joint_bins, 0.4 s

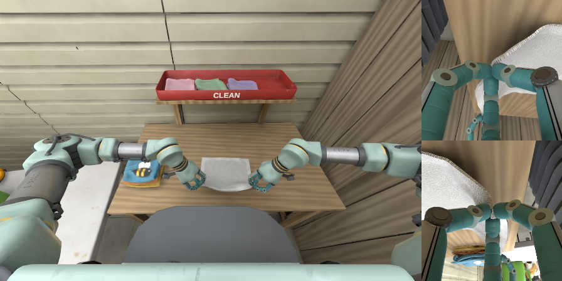R joints 79 57 -108 121 -114 59 83, 373 -192 112, -3 38 -93, -80 54 25, 3, tips 0 -9 142, 8 5 143, -8 6 143. L joints 71 37 -97 120 -128 71 99, 376 53 113, -4 -37 -93, 81 53 -24, 0, tips 0 8 143, 6 -4 143, -5 -4 142. Torso joints 426. Base. Head 0 48. Camera 104 -1 700, 67 0 -75, 0 -100 0

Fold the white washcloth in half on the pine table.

135 120 132 103 158 141 96 52 128 128 128 128 128 128 128 128 128 133 122 134 101 158 129 101 56 128 128 128 128 128 128 128 128 128 128 128 128 128 128 128
